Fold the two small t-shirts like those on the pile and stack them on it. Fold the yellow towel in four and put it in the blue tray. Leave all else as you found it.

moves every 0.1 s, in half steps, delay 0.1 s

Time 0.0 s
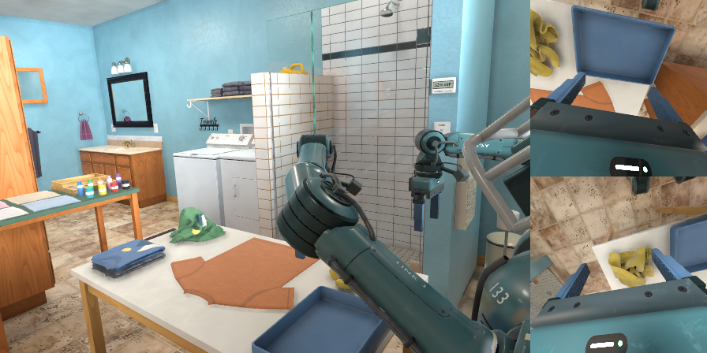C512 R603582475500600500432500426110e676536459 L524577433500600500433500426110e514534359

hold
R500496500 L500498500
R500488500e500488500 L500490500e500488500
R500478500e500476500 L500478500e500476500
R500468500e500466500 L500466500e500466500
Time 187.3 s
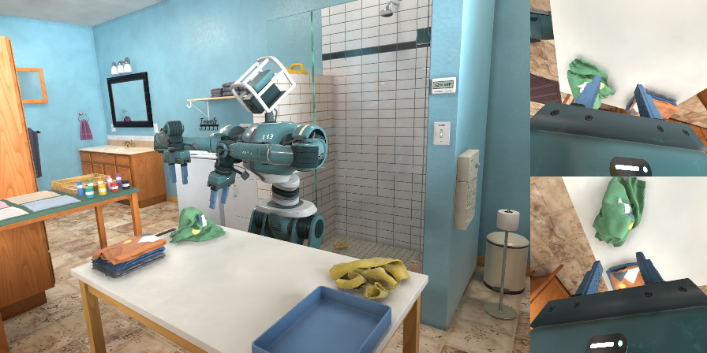C512 R411572604500600500578500438060e379536670 L452588572478597513452501412060e528538523

R516500519 L514502518499500492500
L505502507
hold
hold
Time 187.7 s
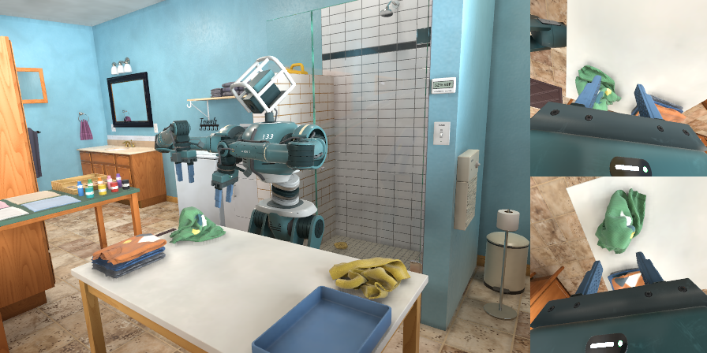C512 R415572609500600500578500438060e379537672 L456589576484598513452503412060e525538524

hold
hold
L500498500
L501498502
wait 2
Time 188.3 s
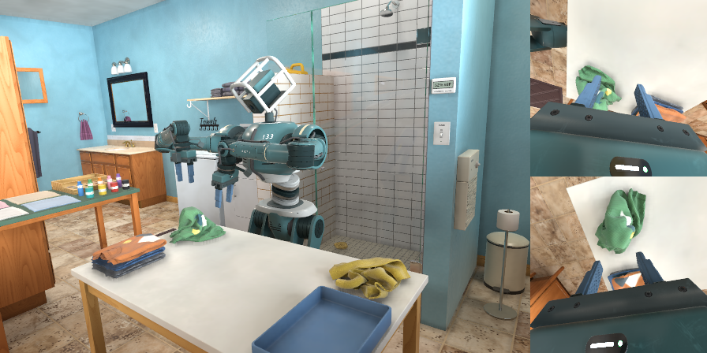C512 R415572609501600500578500438060e379537672 L456589576484598513452504412060e525538524

hold
R494494502495490498500 L497504503502492495496
R488488503487480494503 L494506507506482489492
R484486504484474491500 L493508509506478487500
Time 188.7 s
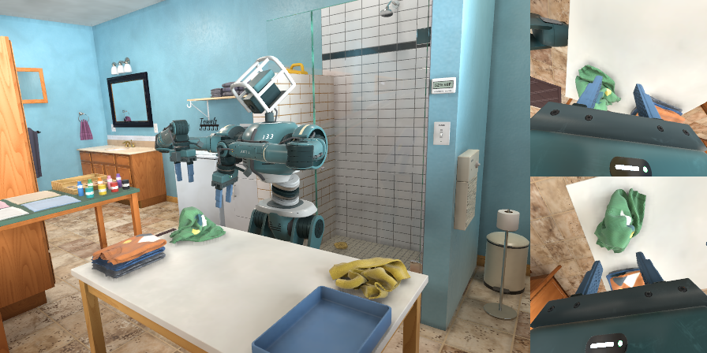C512 R414572609502600497581497442060e379537673 L456589577486598513456506410052e525538524

R483484505484474491500 L491508510506478487496
R483482505484474491500 L491508510506478487500
R480482504486474491500 L490508508506478487496
R480480504486474491500 L491510510506478487500
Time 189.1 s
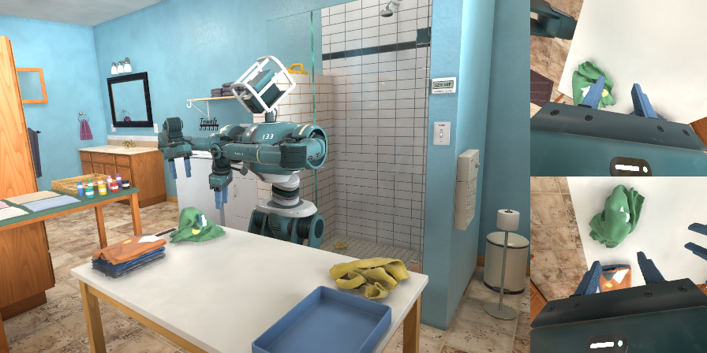C512 R410568610510598486590485460063e380538683 L454591579493598516472513405044e519538526

R478480504484476491503 L489512511506478487496
R481480506484476491500 L488512513506478487500
R481480506484474491504 L488512513506478489500
R480482504484474493500 L486512514504478494500
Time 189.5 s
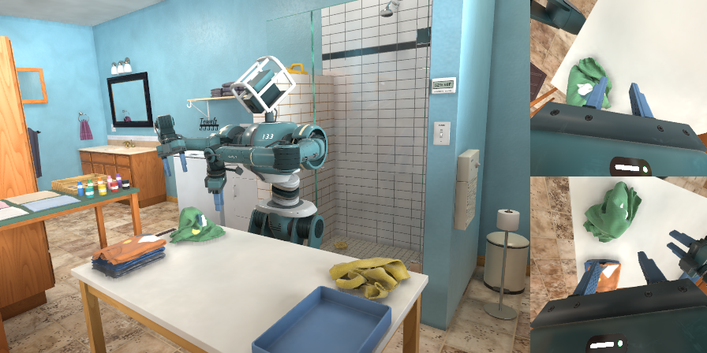C512 R406564611520595477595475479067e382540691 L451593581500598519490519402040e514540528

R481484501486474493500 L484514515503478497500
R483484500486474491500 L483516517502478499500
R485486500484476491503 L481518518501478502497
R488490498484476491500 L480520521501478502500
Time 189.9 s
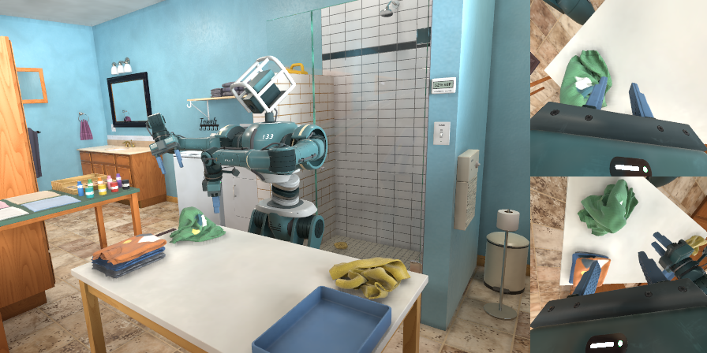C512 R402560611531591471595468501070e383541695 L448596585499598521507521403040e511542529

R492492497484476491500 L478520522500478500500
R493494494478480494500 L477522522500478500500
R493494494472488494500 L477522522501480502500
R497496493468490496500 L478522522501480502500
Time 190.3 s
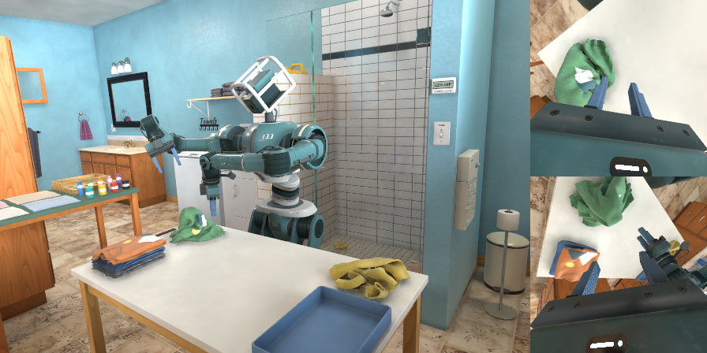C512 R400558610541584464591464521070e384542698 L443601590495598521523522405037e506544532

R498496490466490496500 L480524521500478500500
R498496490467492494500 L482524520500478500497
R498496490467492494500 L481524518501478502500
R500496489467490494500 L485524517503478501500e487504510
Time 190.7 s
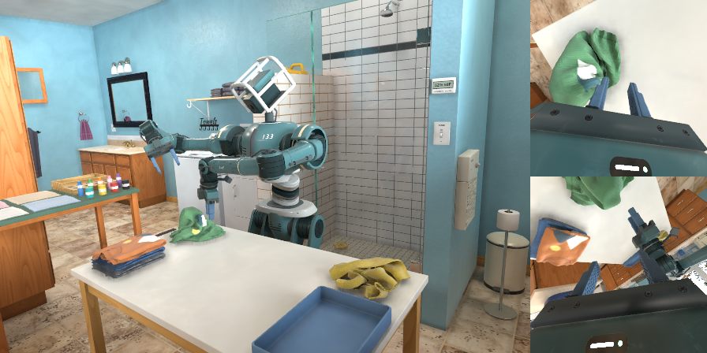C512 R399558608547571448588468535070e387543706 L439606594491598520537522410034e502546535

R500498489467490494500 L486526514502480499500e487504510
R500498489467490494500 L489526511500488500500e486512512
R500498489467490494500 L491528510
R500498489465490494500 L493530509
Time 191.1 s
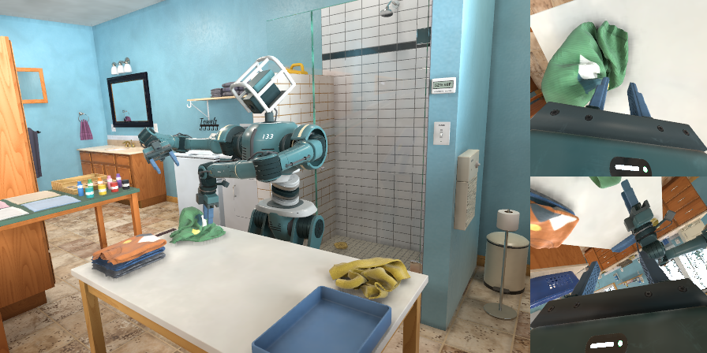C512 R399557606554554436583474549070e390543711 L436611597489597520548523415034e499548537

R500498489468492496500 L493530509
R500498489468492496500 L494526507
R501498491467490494500 L495522504
R501498491470492495500
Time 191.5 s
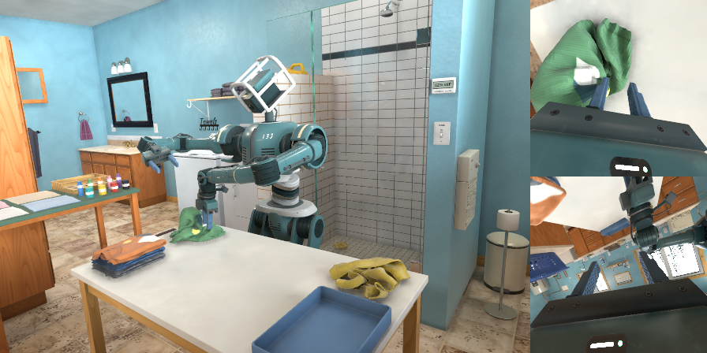C512 R399557604560536429579484559070e391543713 L435618599489597520548523415034e498552539

R501498493473492496500
R503498492477492496500e497518493 L500500500
R503498492484494498500e496530491 Le501504502
R500498496488496498500e500538494 Le502502499
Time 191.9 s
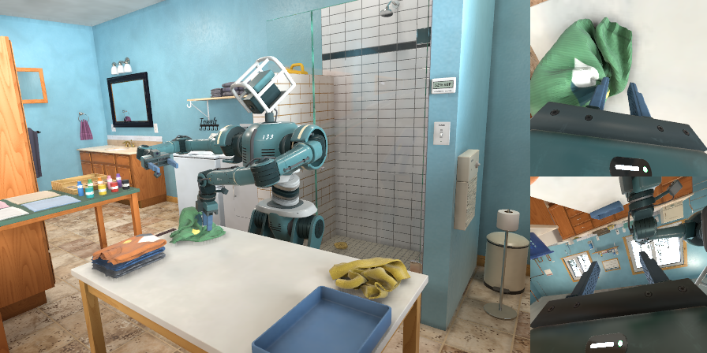C512 R400556602566520427575494566070e391545712 L435619599489597520548523415034e497553539

R498500501488498498500e504538499
R497504503488498498500
R496502501488498498500
R499498498490498497500
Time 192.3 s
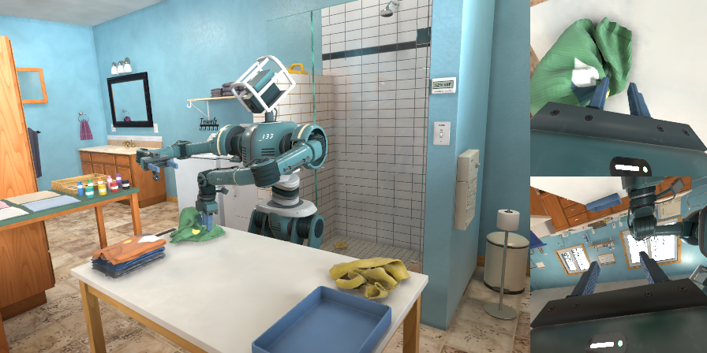C512 R400556602567513427574498568070e391552712 L435619599489597520548523415034e497554539

hold
R500500500497500499500
hold
hold
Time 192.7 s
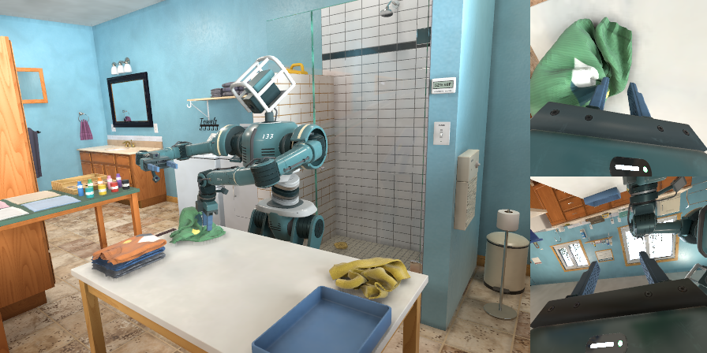C512 R399556602568510427573500568070e391553711 L435619599489597520548523415034e497554539

L500504500
L500510500
L500514500
L501516502
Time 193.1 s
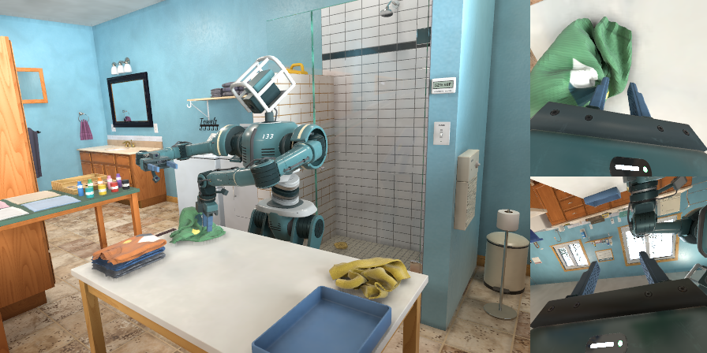C512 R399556602568510427573500568070e391553711 L435620599489597520548523415034e497554539

L499518503
L498518501e495502504
L498518501
L499518498
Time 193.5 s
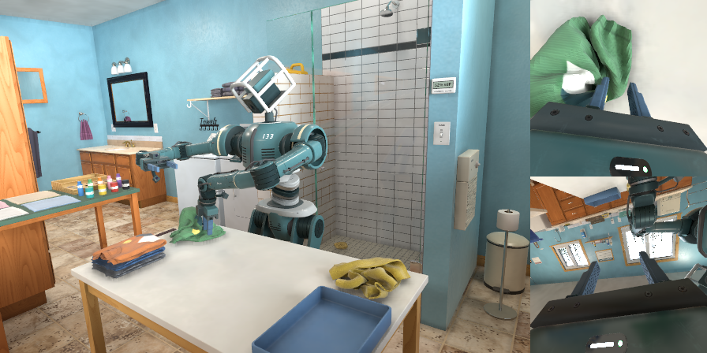C512 R399556602568510427573500568070e391553711 L434624599489597520548523415034e497556540

L500518500
L500518500
L500518500
L500516500
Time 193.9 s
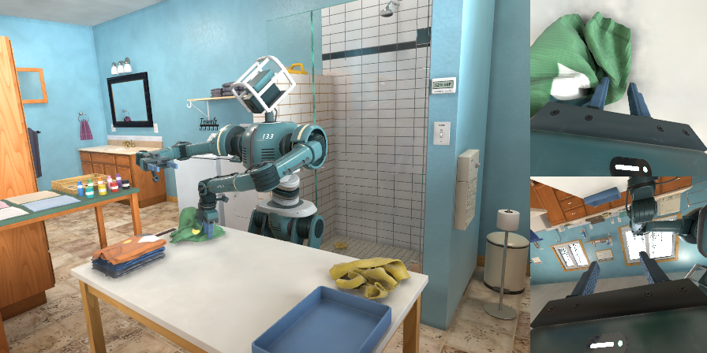C512 R399556602568510427573500568070e391553711 L434628599489597520548523415034e497558540

L500512500
L500510500
hold
hold
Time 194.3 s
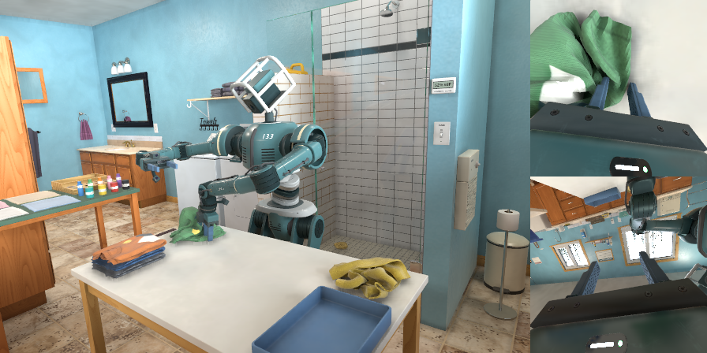C512 R399556602568510427573500568070e391553711 L434630599489597520548523415034e497559541

hold
L498502501
L499504503500500500495
L499504503
L499502503500500500494
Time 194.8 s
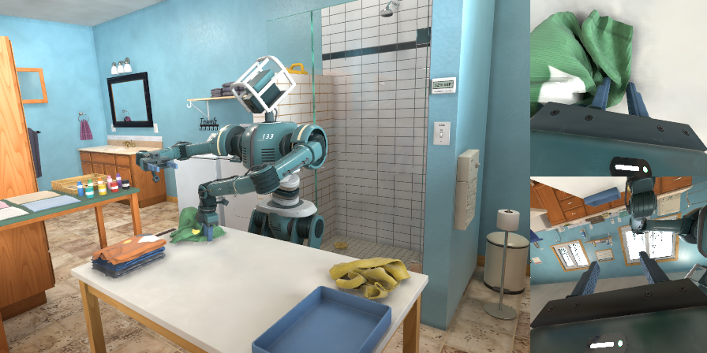C512 R400556602568510427573500568070e391553711 L434631599489597520548523415029e497559541

L497502503
L497502503500500500495
hold
L499500503500500500495
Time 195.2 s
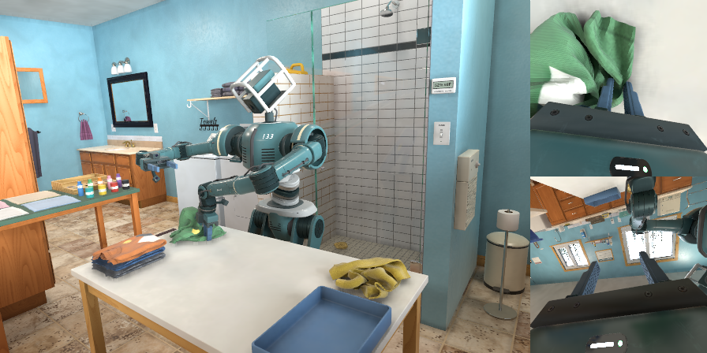C512 R399556602568510427573500568070e391553711 L434631600489597520548522415019e496560542

L498500505
hold
hold
L500500500500500500493
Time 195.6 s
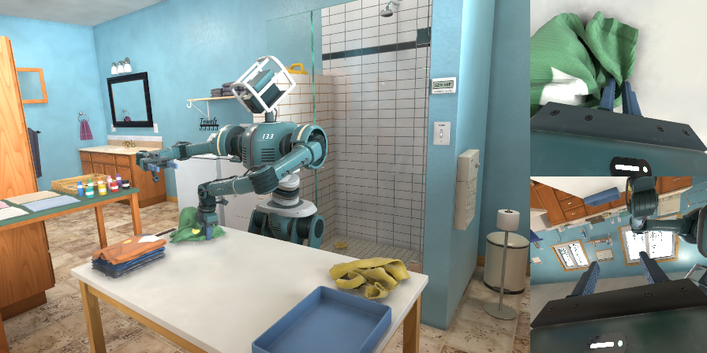C512 R399556602568510427573500568070e391553711 L434631601489597520548522415014e496560542

L500500500500500500493
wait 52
L500500500
L504492494500502500500
L509482490500506500500
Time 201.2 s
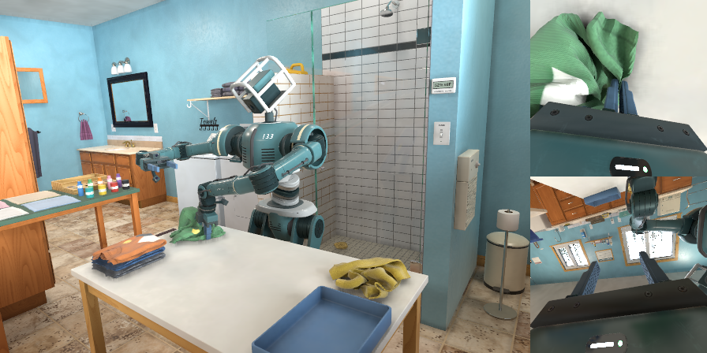C512 R399556602568510427573500568070e391553711 L434631601489597520548523415005e496560542

L513474484500508500495
L517472483500508500500
L516470481500506500500
L516468481500506500500
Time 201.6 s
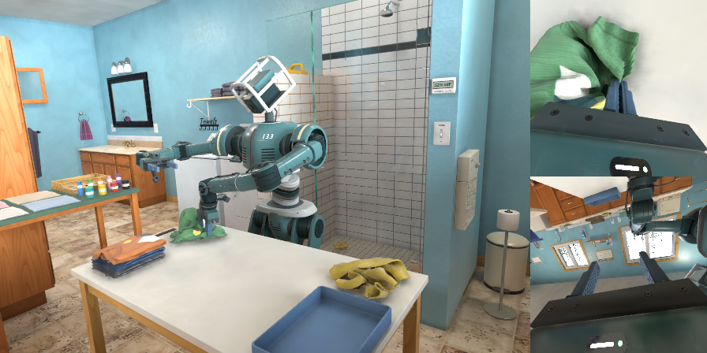C512 R399556602568510427573500568070e391553711 L436626598490597520543523413003e498557539

L518464480500508500500
L517464478500508500500
L516462481500508500500e517474484
L518460480497508499500e517468484
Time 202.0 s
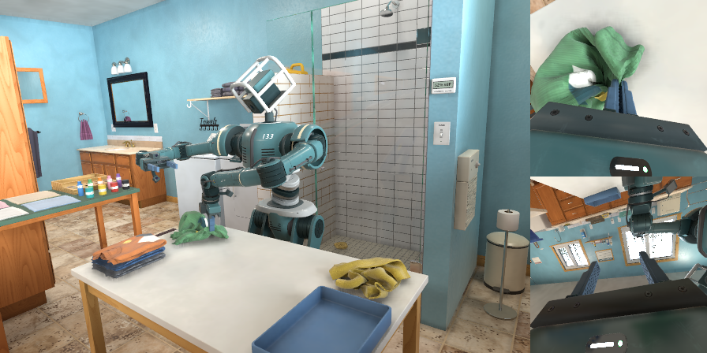C512 R399556602568510427573500568070e391553711 L440619593490597521539523411003e503553535

L517458478491514499500e511464489
L515454479484520502500e504456494
Re499506498 L515450479480522504500
L516448476478522504500
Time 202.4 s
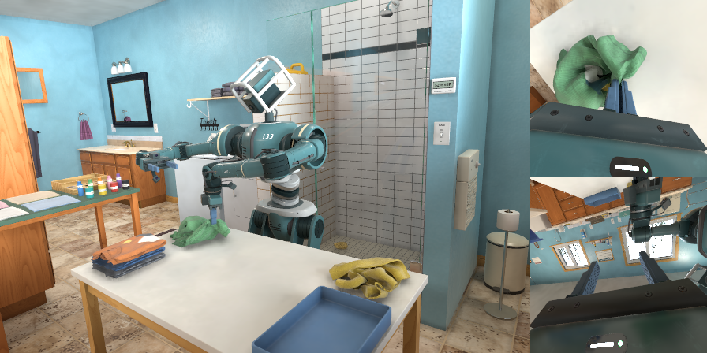C512 R399556602568510427573500568070e391553711 L443609589492598515529517406003e505545532

L516444476478522504500
L516440474478522504500
L516438474478522504500
L514436475479522502500
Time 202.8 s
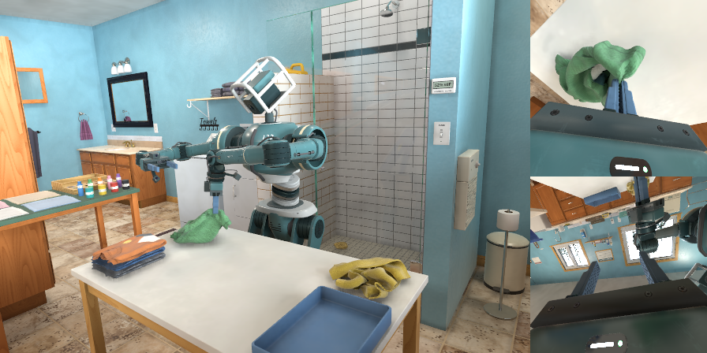C512 R399556602568510427573500568070e391554711 L447598584489599501513502401003e507535532

L514436475479522502500e512446504
L514436477478522504500
L514436475478522504500
L514434475478522504500
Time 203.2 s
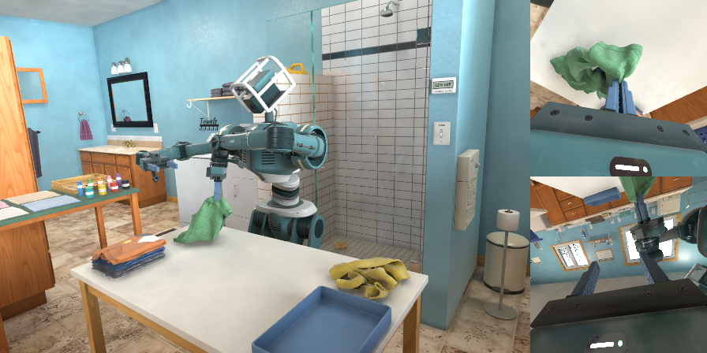C512 R399556602568510427573500568070e391553711 L450584578485598487497486401003e511524532

L512436476480522504500
L512438476479522502500
L512440476481518501500
L510440477486516502500
